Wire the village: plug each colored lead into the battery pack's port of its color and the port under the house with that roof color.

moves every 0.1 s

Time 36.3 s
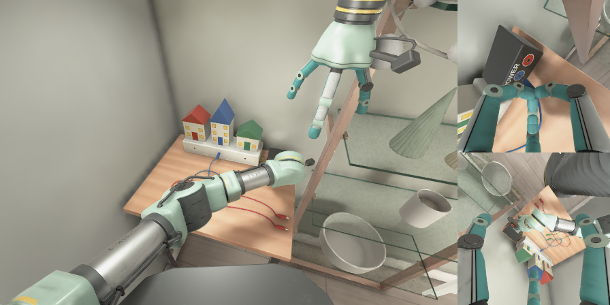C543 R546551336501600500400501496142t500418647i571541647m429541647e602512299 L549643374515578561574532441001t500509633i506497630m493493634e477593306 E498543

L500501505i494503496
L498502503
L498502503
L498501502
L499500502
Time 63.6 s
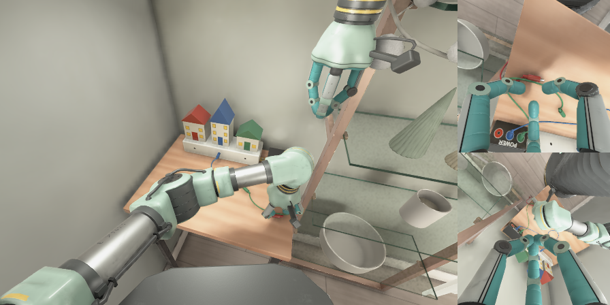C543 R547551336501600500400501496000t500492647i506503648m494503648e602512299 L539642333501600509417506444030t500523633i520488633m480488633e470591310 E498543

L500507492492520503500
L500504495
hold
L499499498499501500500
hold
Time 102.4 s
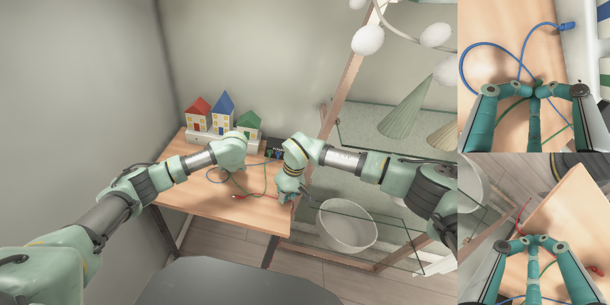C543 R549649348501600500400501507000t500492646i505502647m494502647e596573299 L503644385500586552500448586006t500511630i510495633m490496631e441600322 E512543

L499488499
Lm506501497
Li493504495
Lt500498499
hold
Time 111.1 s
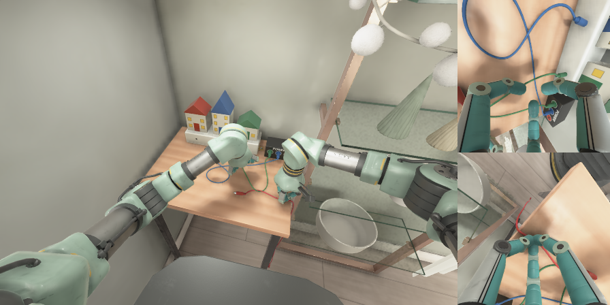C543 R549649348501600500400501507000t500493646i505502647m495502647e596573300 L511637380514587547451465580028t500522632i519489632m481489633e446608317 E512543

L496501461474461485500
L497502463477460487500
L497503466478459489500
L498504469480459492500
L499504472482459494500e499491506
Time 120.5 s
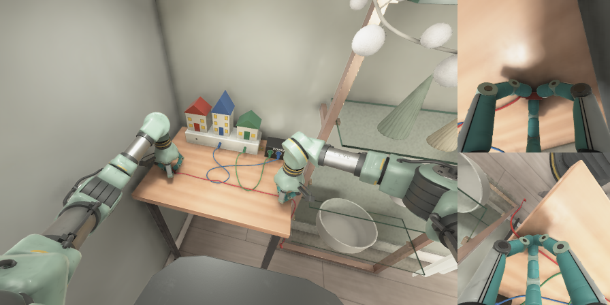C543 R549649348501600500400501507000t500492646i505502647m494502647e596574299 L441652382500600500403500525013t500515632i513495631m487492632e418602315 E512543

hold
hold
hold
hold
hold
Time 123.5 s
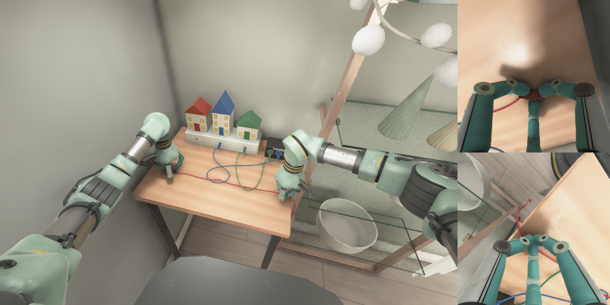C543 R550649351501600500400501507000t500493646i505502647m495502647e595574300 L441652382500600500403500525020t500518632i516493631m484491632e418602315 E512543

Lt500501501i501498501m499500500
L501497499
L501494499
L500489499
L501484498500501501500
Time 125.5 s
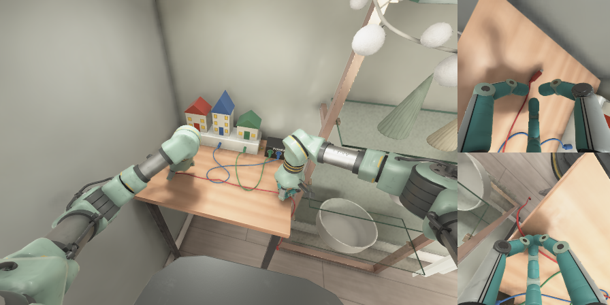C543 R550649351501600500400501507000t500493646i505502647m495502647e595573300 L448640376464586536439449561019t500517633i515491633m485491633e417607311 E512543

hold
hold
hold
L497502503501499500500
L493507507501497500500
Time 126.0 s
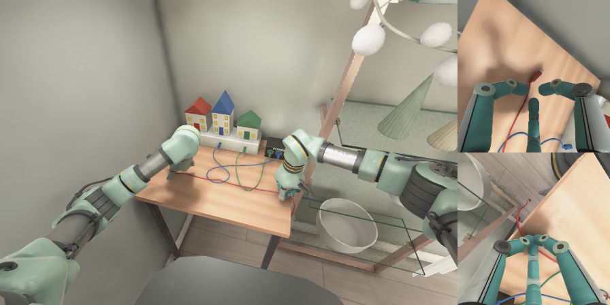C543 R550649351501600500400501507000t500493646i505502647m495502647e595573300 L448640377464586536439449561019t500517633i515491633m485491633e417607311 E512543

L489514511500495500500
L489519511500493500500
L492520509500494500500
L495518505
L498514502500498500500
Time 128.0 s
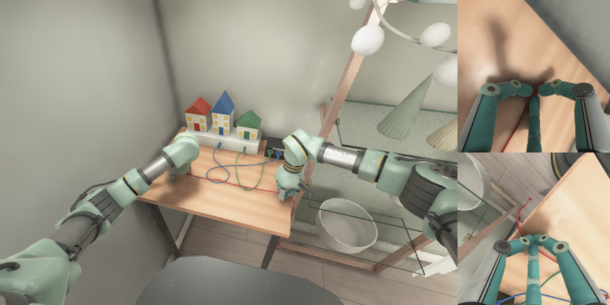C543 R549649352501600500400501507000t500493646i505502647m495502647e595574300 L443652382461586533434449555011t500517632i511495633m489495633e419609311 E512543

L500499498
L500496498
L500493498i496501497
L499489499t500498500i496501498m504501498
L500484499t500498499i495502497m505502497
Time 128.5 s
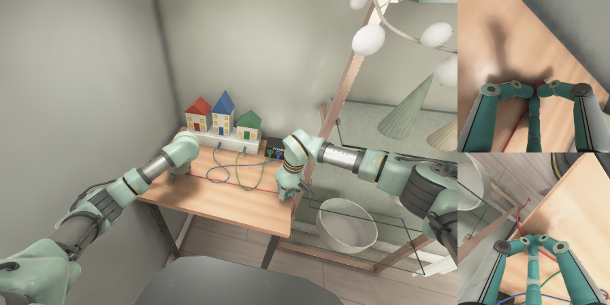C543 R550649351501600500400501507000t500493646i505502647m495502647e595573300 L443650381461586533434449555008t500514631i510496631m490496632e418608311 E512543

L500479499t500497499i494502497m506502497
L500477499
L500477499m507502497
L500484499t500498499i493503496
Lt500498500m507503496
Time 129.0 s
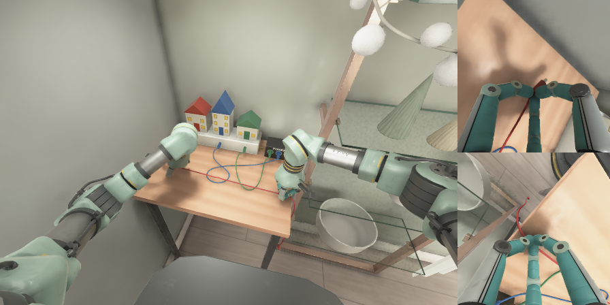C543 R549649351501600500400501507000t500493646i505502647m495502647e595573300 L444642381461586533434449555006t500512630i509496632m490496632e418606313 E512543

hold
L499498499m508503496
hold
Lt500499500
Li492503495m508503495
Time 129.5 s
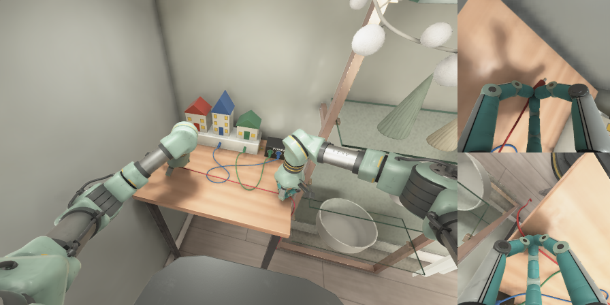C543 R549649351501600500400501507000t500493646i505502647m495502647e595573300 L444642381461586533434449555004t500510630i509496632m490496633e418606313 E512543

Lt500499500
hold
Lt500499500
hold
Lt500499500
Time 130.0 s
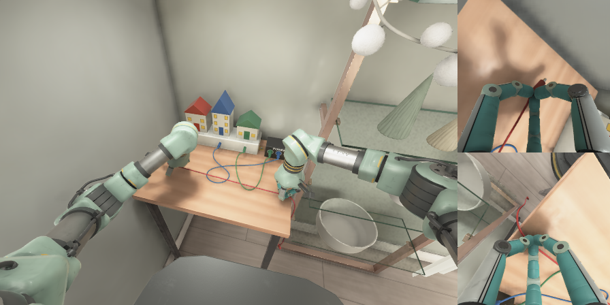C543 R549649351501600500400501507000t500493646i505502647m495502647e595573300 L444642381461586533434449555004t500510630i509496633m490496633e418606313 E512543

hold
hold
hold
hold
hold
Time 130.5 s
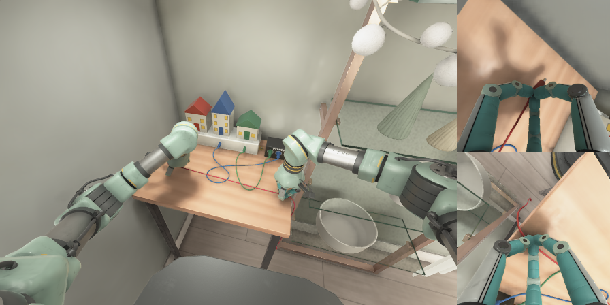C543 R549649351501600500400501507000t500493646i505502647m495502647e595573300 L444642381461586533434449555004t500509630i509496633m490496633e418606313 E512543

hold
hold
hold
hold
hold
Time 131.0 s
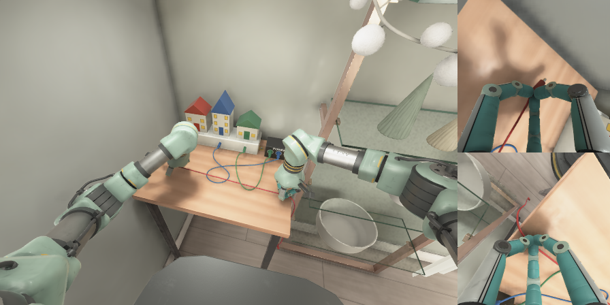C543 R549649351501600500400501507000t500493646i505502647m495502647e595573300 L444642381461586533434449555004t500509630i509496633m490496633e418606313 E512543

hold
hold
hold
hold
hold
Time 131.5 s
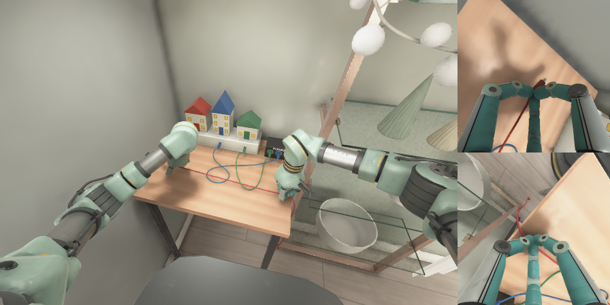C543 R549649351501600500400501507000t500493646i505502647m495502647e595573300 L444642381461586533434449555004t500509630i509496633m490496633e418606313 E512543

hold
hold
hold
hold
hold
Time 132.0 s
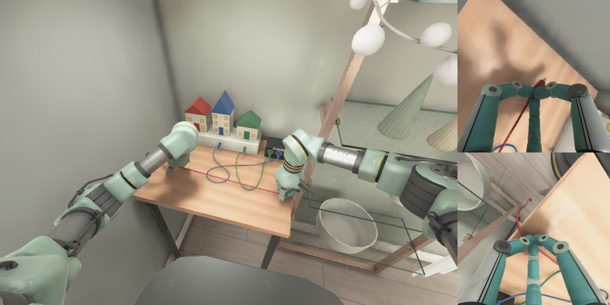C543 R549649351501600500400501507000t500493646i505502647m495502647e595573300 L444642381461586533434449555004t500509630i509496633m490496633e418606313 E512543

hold
hold
hold
hold
hold
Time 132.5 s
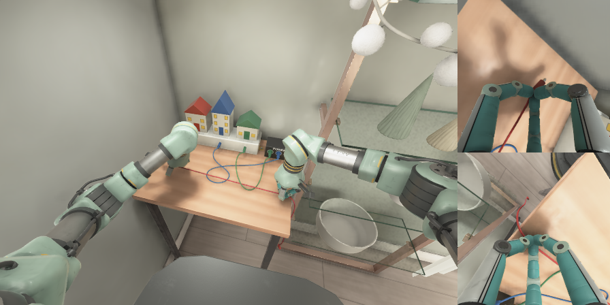C543 R549649351501600500400501507000t500493646i505502647m495502647e595573300 L444642381461586533434449555004t500509630i509496633m490496633e418606313 E512543

hold
hold
R500495498 L501499501t500498500i491504494m510504494
R500488497 L504498502t500496498i488506491m513506491
R500476492 L505495503498503498500t500495497i487506490m514506490
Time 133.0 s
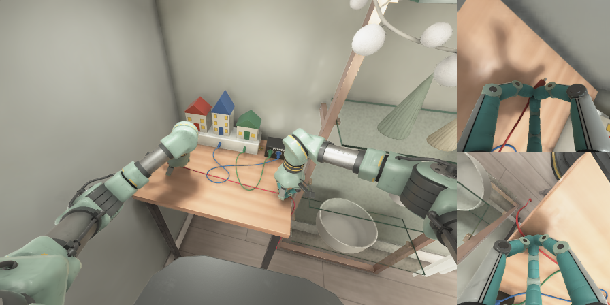C543 R549648351501600500400501507000t500493646i505502647m495502647e595573300 L444642382461586532434449555002t500508629i509497633m491497633e419606313 E512543

R499466487 L505492503495507496500i486506490m514506490
R499456479 L506488505491512492500t500496498m514505490
R499451472 L508488508489516490500
R501448467 L510488513489520489500
R504448464i480489486 L512491517490523489500
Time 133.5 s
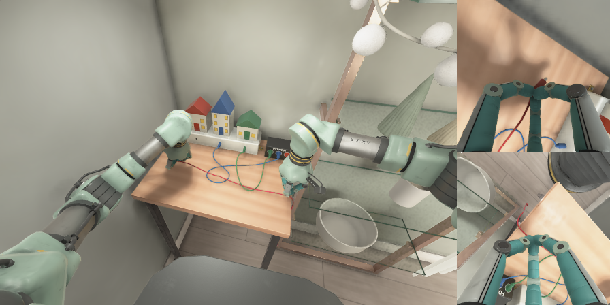C543 R549630342501600500400501507000t500493646i505502647m495502647e603562298 L447638385476593527441464572002t500508630i509498633m491498633e418601316 E512543

R507449463 L512493520493524490500
R509450463t500509496i487493492m513493493 L513495521496525491500
R510450464t500503499i494497497m505497497 L512497522500526492500
R512449465i495497497 L512499522502526493500
R513449467t500503498 L510502522506526494500
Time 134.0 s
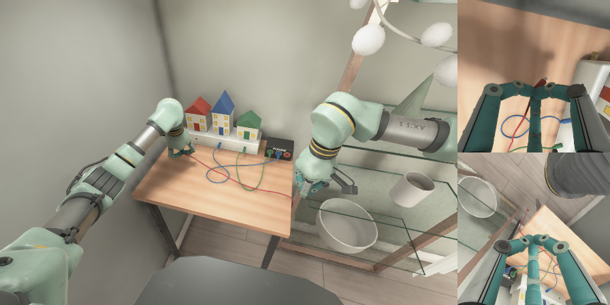C543 R553609327501600500400501507000t500492647i506503648m494503648e612549291 L453637395498597526468475591002t500508630i509498633m491498633e420597319 E512543

R515448469 L509502522509525496500
R516446473 L507504520512525498500
R516444476 L506504518515523500500
R517443481 L504505515517521502500
R516444484 L502505513519519503500
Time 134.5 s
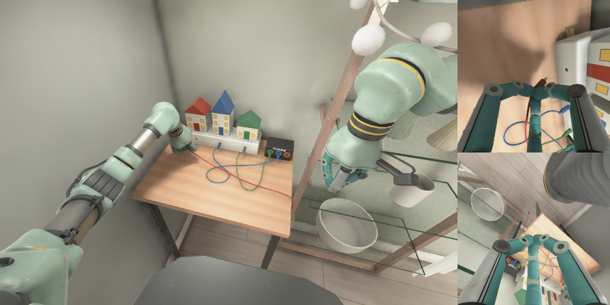C543 R559585316501600500400501507000t500491647i506502648m494502647e619535281 L457639404513591540500460592002t500508630i509498633m491498633e419599318 E512543

R514451489 L501505511521517505500
R511461492m505497497 L501505511521515505500
R507476496 L502506514516511504500
R503488498 L503505517510506503500
L503504513
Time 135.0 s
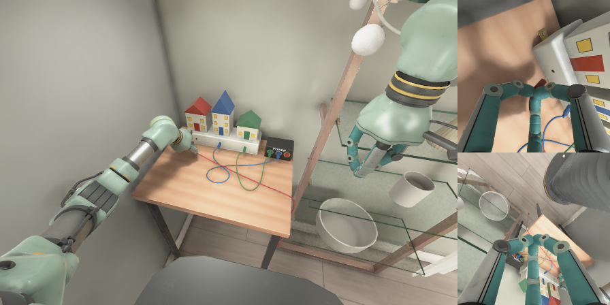C543 R564570313501600500400501507000t500491647i506502648m493502647e621525276 L458642411517579559521439576002t500508630i509498633m491498633e417604314 E512543

Ri495497497
hold
hold
hold
hold
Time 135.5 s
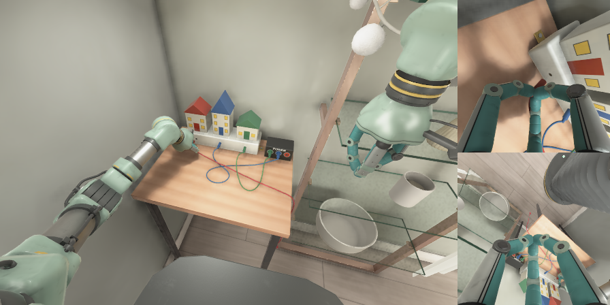C543 R564570313501600500400501507000t500491647i506502648m493502647e621525276 L458643413517578560521438575002t500508630i509498633m491498633e418604314 E512543

hold
L499499499
R500498499
R500498498
hold
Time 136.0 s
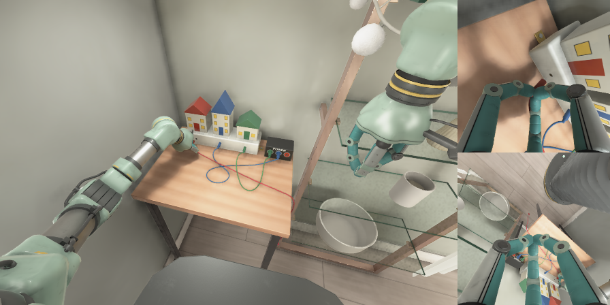C543 R564570313501600500400501507000t500491647i506502648m493502647e621525276 L458643413517578560521438575002t500508630i509498633m491498633e418604314 E512543

hold
hold
hold
hold
hold
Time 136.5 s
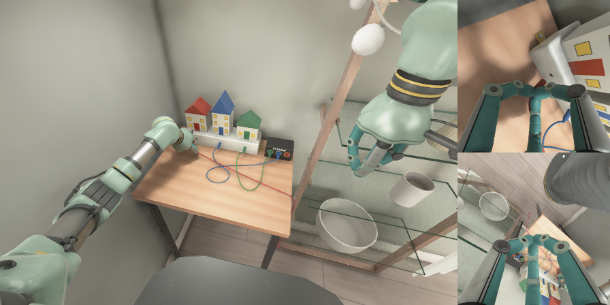C543 R564570313501600500400501507000t500491647i506502648m493502647e621525276 L458643413517578560521438575002t500508630i509498633m491498633e418604314 E512543

hold
hold
L501498503501501499500t500494497i484506488m516506488
L502498506503501499500
L504499507e511501503
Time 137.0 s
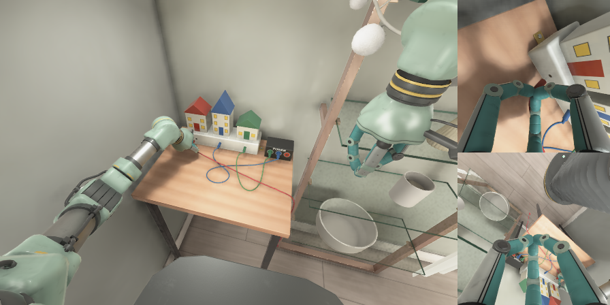C543 R564570313501600500400501507000t500491647i506502648m493502647e621525276 L458643414518578560521437575001t500508630i509498633m491498633e418604314 E512543

L504501504t500494496m517506487
L504502502
L503502501
L503501502
L502500502
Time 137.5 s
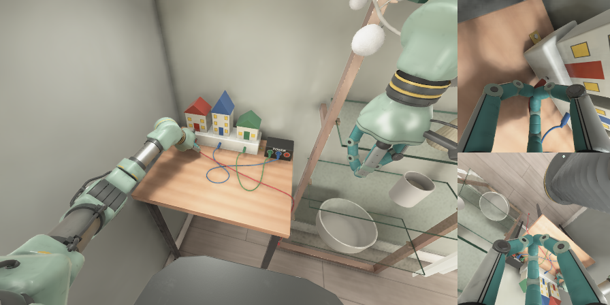C543 R564570313501600500400501507000t500491647i506502648m493502647e621525276 L459644416518577562521436574001t500507630i509498633m491498634e421604315 E512543

Rm505497497 L501499502
L501497502i483507487
L501497502504500499500
Ri496497497 L501497502507500498500
L500498501512499496500m517507487
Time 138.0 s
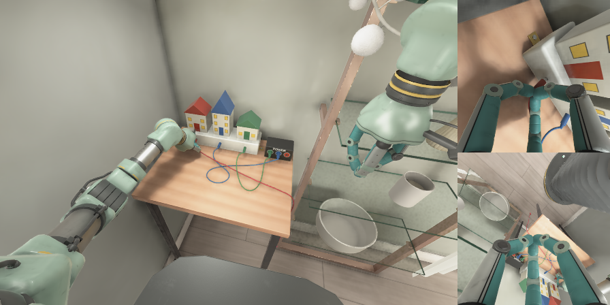C543 R564570313501600500400501507000t500491647i506502647m493502647e621525276 L460644417518575564521433572001t500507630i509497633m491498634e421605315 E512543

L500497501515499496500
Ri495497497 L501496501516498495500
L501495502516499496500t500494496
Rt500503498 L502495504511499497500
L503495507
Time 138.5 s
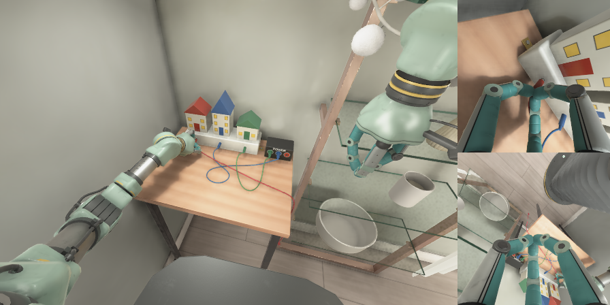C543 R564570313501600500400501507000t500491647i507503647m494502647e621525276 L460644418521560578516420557001t500507630i509497634m491497634e417612308 E512543

L504494509
L504494511
L504494511
hold
L501495505
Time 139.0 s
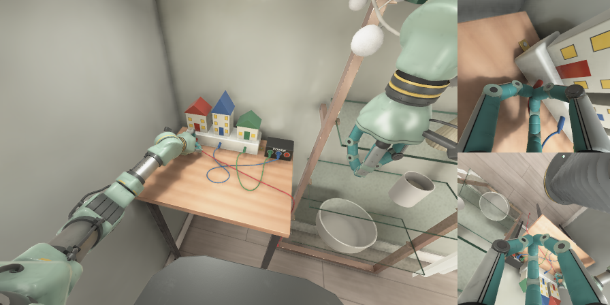C543 R564570314501600500400501507000t500491646i507502647m494502647e621525277 L461644420521559578516419557001t500506630i509496633m491496634e419611310 E512543

L500497501
L499498498
L498498497
L498498497
hold
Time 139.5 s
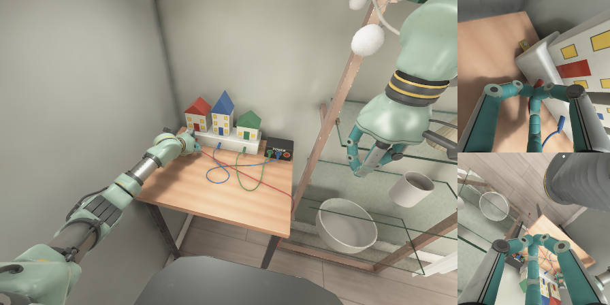C543 R564570313501600500400501507000t500491646i507502647m494502647e621525276 L460644418521558579515419556001t500507630i509497634m491497634e418612308 E512543

Lt500494496
hold
hold
hold
L499498498
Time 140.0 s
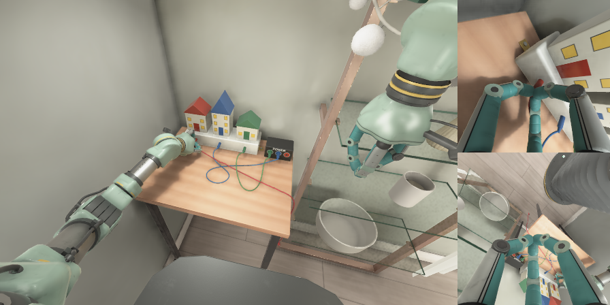C543 R564570313501600500400501507000t500491646i507502647m494502647e621525276 L460644418521558579515419556001t500507630i509497634m491498634e417612307 E512543

hold
hold
hold
Lm518507486
Lt500493495
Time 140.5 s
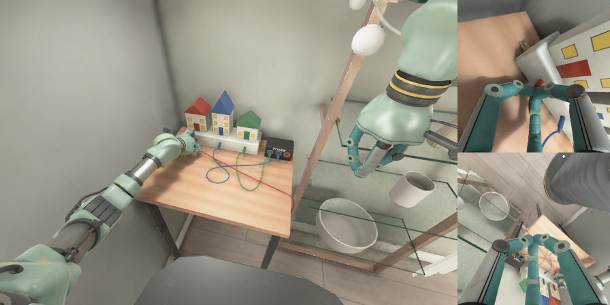C543 R564570313501600500400501507000t500491646i507502647m494502647e621525275 L460644418521558579515418556001t500507631i509498634m491498634e417612307 E512543

hold
hold
hold
hold
Lt500496497i486505489m514505489
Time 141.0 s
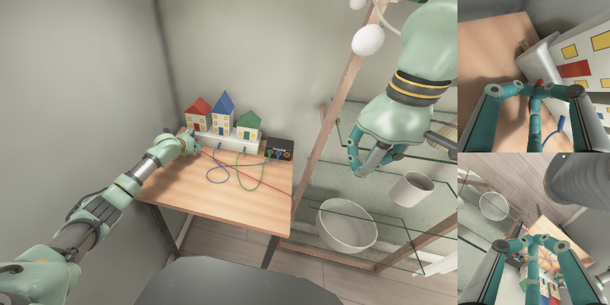C543 R564570313501600500400501507000t500491646i507502647m494502647e621525275 L460644418521558579515418556001t500507631i509498634m491498634e417612307 E512543

Lt500502499i495500494m506500494
Lt500507502i503496498m498496498
Lt500508502i505495499m496494499
Lt500506502i505494500m496494499
Li503497501m497494500
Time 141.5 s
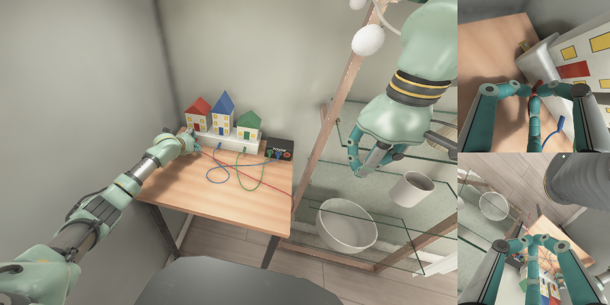C543 R564570313501600500400501507000t500491646i507502647m494502647e621525276 L460643418521558579515418556012t500514632i512493632m488495633e417612307 E512543

Li501499500m498495499
Lt500502500i502499500m497495500
Rt500504498 L500497497m497495500
L500494494t500502500m497495501
L503488488500500499500
